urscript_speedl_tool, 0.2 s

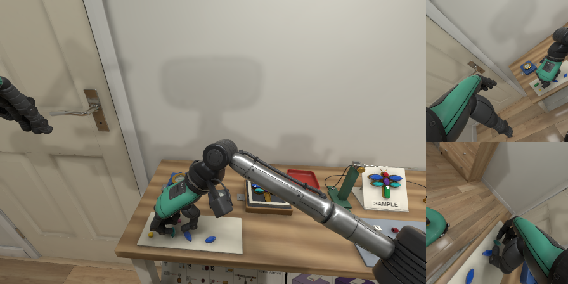R -87 409 274, 1 100 0, -99 1 -16, 7, tips 17 31 107, 18 63 108, 7 44 74, -10 40 66, -21 39 59. L -278 138 219, 0 100 0, -7 0 -100, 96, tips 15 12 123, 21 -106 124, 4 -106 125, -13 -107 122, -28 -104 102. Base. Camera 435, -1 52 85, 100 1 0

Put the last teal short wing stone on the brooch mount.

speedl(in_tool([-0.030, 0.026, 0.036, 0.00, 0.00, 0.00]), a=5) # right
rq_move(235) # right
set_thumb([0.000, 0.000, 0.000]) # right
set_index([0.000, 0.000, 0.000]) # right
set_middle([0.000, 0.000, 0.000]) # right
set_ring([0.000, 0.000, 0.000]) # right
set_little([0.000, 0.000, 0.000]) # right
speedl(in_tool([0.000, 0.000, 0.000, 0.00, 0.00, 0.00]), a=5) # left
rq_move(0) # left
set_thumb([0.000, 0.000, 0.000]) # left
set_index([0.000, 0.000, 0.000]) # left
set_middle([0.000, 0.000, 0.000]) # left
set_ring([0.000, 0.000, 0.000]) # left
set_little([0.000, 0.000, 0.000]) # left
set_base([0.000, 0.000, 0.00])
